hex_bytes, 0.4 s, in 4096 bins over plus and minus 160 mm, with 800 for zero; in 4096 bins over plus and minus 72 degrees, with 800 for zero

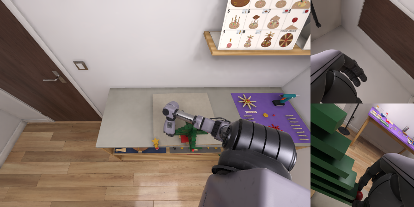R 114 890 305, 0 100 0, -12 0 -99, 7, tips 15 31 124, 22 62 125, 5 44 69, -12 41 61, -27 38 55. L -422 549 -168, -64 72 27, 57 67 -47, 42, tips 15 -18 124, 23 -76 125, 5 -75 125, -13 -76 122, -34 -76 109. Base. Head -60 58. Camera 994, 0 84 54, 100 0 0

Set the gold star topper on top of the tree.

800800800800800800DED7FD7D580280283C80280080080080080080080080080E8008008008008008008F5800800800800800800800800800800800800800800800800800800800800
